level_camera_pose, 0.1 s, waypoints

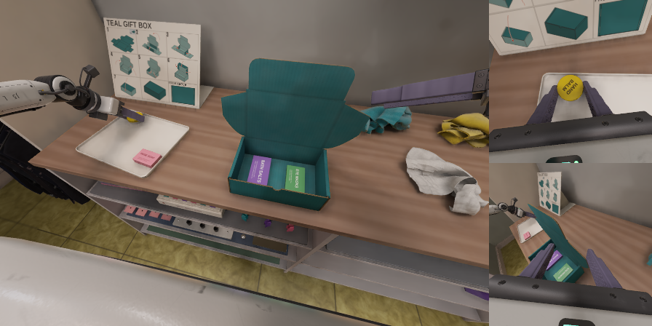R 283 199 318, -63 54 56, 78 42 47, 74. L -442 439 579, 13 79 60, 98 0 -22, 56. Base. Head 11 52. Camera 461, 0 78 62, 100 0 0
R571550329437554556578542547074 L390610395513579560598500478056 B500500500 E500500

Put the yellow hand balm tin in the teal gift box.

R571550330 L390600395513579560598500478054 E501499
